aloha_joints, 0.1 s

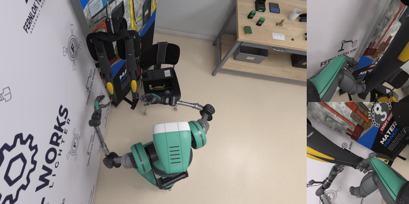R joints 47 52 -40 135 59 -41 119, 439 25 1068, -4 100 -5, 92 2 -40, 59, tips 15 10 124, 21 84 126, 4 84 125, -12 84 122, -27 83 111. L joints 24 38 15 114 65 -67 51, 567 284 1035, 35 -79 -50, -93 -38 -4, 53, tips 15 -13 124, 21 -81 126, 4 -81 125, -12 -81 122, -27 -82 109. Torso joints 209. Base. Camera -19 242 2409, 30 -20 -93, -39 -92 7
[0.417, 0.655, 0.268, 1.985, 1.131, -1.175, 0.895, 0.55, 0.015, -0.013, 0.124, 0.021, -0.081, 0.126, 0.004, -0.081, 0.125, -0.012, -0.081, 0.122, -0.027, -0.082, 0.109, 0.826, 0.899, -0.693, 2.362, 1.023, -0.716, 2.084, 0.62, 0.015, 0.010, 0.124, 0.021, 0.084, 0.126, 0.004, 0.084, 0.125, -0.012, 0.084, 0.122, -0.027, 0.083, 0.111, 0.209, 0.000, 0.000, 0.000]

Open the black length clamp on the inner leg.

[0.452, 0.648, 0.226, 1.957, 1.102, -1.158, 0.904, 0.40, 0.016, -0.021, 0.123, 0.021, -0.075, 0.125, 0.004, -0.078, 0.125, -0.012, -0.081, 0.122, -0.027, -0.082, 0.109, 0.737, 0.773, -0.793, 2.399, 0.680, -0.873, 2.262, 0.62, 0.015, 0.009, 0.124, 0.021, 0.084, 0.126, 0.004, 0.085, 0.125, -0.012, 0.085, 0.122, -0.027, 0.086, 0.109, 0.209, 0.000, 0.000, 0.000]
